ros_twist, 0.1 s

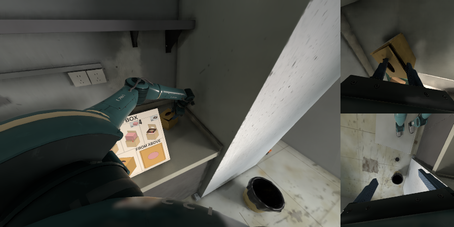R 346 -232 1213, 0 0 -100, 0 100 0, 110. L 564 441 944, -3 46 -89, -67 -67 -32, 48. Base. Head 41 39. Camera 94 56 1445, 58 51 -63, 66 -75 0

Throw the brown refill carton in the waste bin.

right_twist: {linear: {x: 0.000, y: 0.000, z: 0.000}, angular: {x: 0.00, y: 0.00, z: 0.00}}
right_gripper: {position: 0.110}
left_twist: {linear: {x: -0.005, y: -0.019, z: -0.024}, angular: {x: 0.00, y: 0.00, z: 0.00}}
left_gripper: {position: 0.048}
cmd_vel: {linear: {x: 0.000, y: 0.000}, angular: {z: 0.00}}
head: {pan: 0.00, tilt: 0.00}
